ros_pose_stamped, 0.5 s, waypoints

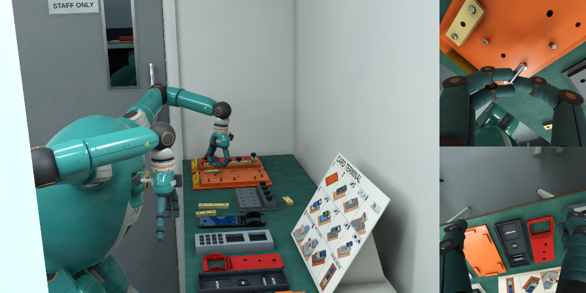R 326 -368 171, 0 1 -100, 0 100 1, 126, tips 0 -75 146, 12 74 147, -12 74 147. L 356 443 77, -11 -2 -99, 82 -57 -8, 0, tips 0 9 129, 12 -7 131, -12 -4 129. Base. Camera 640 -1674 720, -12 96 -25, 99 12 -4
right_pose: {position: {x: 0.3257, y: -0.3678, z: 0.1707}, orientation: {x: -0.001, y: -1.000, z: -0.006, w: 0.001}}
right_gripper: {position: 0.1261}
right_thumb: {thumb_x: 0.0000, thumb_y: -0.0749, thumb_z: 0.1456}
right_index: {index_x: 0.0115, index_y: 0.0736, index_z: 0.1467}
right_middle: {middle_x: -0.0115, middle_y: 0.0736, middle_z: 0.1467}
left_pose: {position: {x: 0.3558, y: 0.4429, z: 0.0769}, orientation: {x: -0.884, y: -0.465, z: 0.055, w: 0.017}}
left_gripper: {position: 0.0000}
left_thumb: {thumb_x: 0.0000, thumb_y: 0.0093, thumb_z: 0.1290}
left_index: {index_x: 0.0115, index_y: -0.0072, index_z: 0.1305}
left_middle: {middle_x: -0.0115, middle_y: -0.0040, middle_z: 0.1292}
base: {forward: 0.0000, left: 0.0000, turn_left: 0.000}

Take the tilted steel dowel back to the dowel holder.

left_pose: {position: {x: 0.4108, y: 0.4197, z: 0.0763}, orientation: {x: -0.702, y: -0.700, z: 0.127, w: -0.031}}
left_gripper: {position: 0.0001}
left_thumb: {thumb_x: 0.0000, thumb_y: 0.0065, thumb_z: 0.1274}
left_index: {index_x: 0.0115, index_y: -0.0034, index_z: 0.1288}
left_middle: {middle_x: -0.0115, middle_y: -0.0043, middle_z: 0.1293}
